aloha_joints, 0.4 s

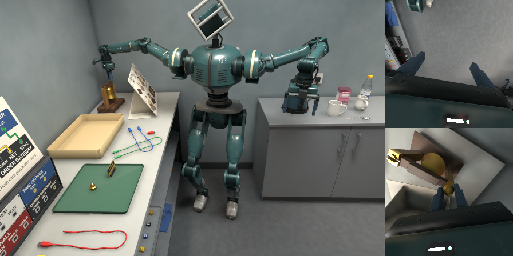R joints 64 125 -91 48 -64 83 -42, -55 -792 193, 0 0 -100, -60 -80 1, 26. L joints 34 113 -30 119 110 -86 16, 295 454 237, 0 0 -100, 0 100 0, 110. Torso joints 381. Base. Camera 1426 351 750, -82 -30 -49, -32 95 -4
[0.596, 1.974, -0.527, 2.077, 1.911, -1.502, 0.276, 1.00, 1.113, 2.178, -1.596, 0.834, -1.109, 1.452, -0.733, 0.24, 0.381, 0.000, 0.000, 0.000]

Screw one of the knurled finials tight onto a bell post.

[0.595, 1.974, -0.525, 2.076, 1.912, -1.504, 0.276, 1.00, 1.054, 2.184, -1.623, 0.846, -1.036, 1.411, 0.085, 0.18, 0.381, 0.000, 0.000, 0.000]
